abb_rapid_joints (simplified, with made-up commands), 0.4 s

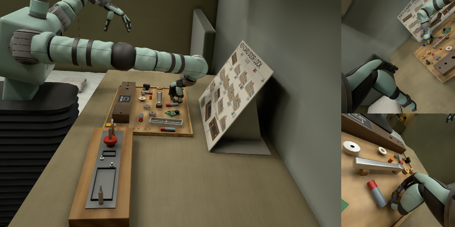R joints 98 37 -90 41 -71 100 49, 619 -126 826, -1 0 -100, -47 88 0, 1, tips 20 28 90, 16 47 91, 5 36 54. L joints 135 78 -76 140 129 -106 126, 383 132 1068, 0 0 -100, -100 0 0, 81, tips 13 10 103, 18 -89 104, 3 -90 105. Torso joints 153. Base. Camera 411 -1320 1327, 14 90 -41, 99 -13 5
T_ROB_R: MoveAbsJ [97.8,36.7,-89.7,41.2,-70.6,99.7,48.6], v10, fine, tool0;
T_ROB_R: g_MoveTo 0.8;
T_ROB_R: Set_thumb [20.0,27.9,90.1];
T_ROB_R: Set_index [15.8,46.5,91.5];
T_ROB_R: Set_middle [5.1,36.2,54.3];
T_ROB_L: MoveAbsJ [135.5,78.2,-75.8,140.2,129.4,-105.7,126.1], v10, fine, tool0;
T_ROB_L: g_MoveTo 80.6;
T_ROB_L: Set_thumb [12.7,10.3,103.3];
T_ROB_L: Set_index [17.8,-89.0,104.3];
T_ROB_L: Set_middle [3.4,-89.5,105.3];
Set_torso [152.9];
Set_base [0.0,0.0,0.0];

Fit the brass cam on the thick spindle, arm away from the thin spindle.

T_ROB_R: MoveAbsJ [98.4,37.4,-89.6,42.3,-70.6,99.8,49.2], v20, fine, tool0;
T_ROB_R: g_MoveTo 0.0;
T_ROB_R: Set_thumb [20.6,32.2,88.1];
T_ROB_R: Set_index [16.5,42.3,89.3];
T_ROB_R: Set_middle [5.0,36.2,54.2];
Set_base [0.0,-0.1,0.0];
